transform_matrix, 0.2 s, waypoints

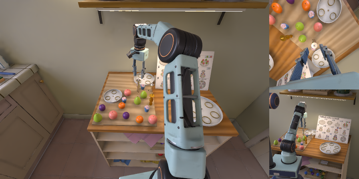R 645 -8 171, 0 0 -100, 65 76 0, 49. Base. Camera 2 122 619, 73 -11 -67, -15 -99 0
matrix: -0.759 0.651 0.004 0.645 0.651 0.759 0.000 -0.008 -0.003 0.002 -1.000 0.171; gripper: 0.049
base: 0.000 0.000 0.000

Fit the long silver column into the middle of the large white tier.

matrix: -0.759 0.652 0.005 0.645 0.652 0.759 0.000 -0.008 -0.003 0.003 -1.000 0.162
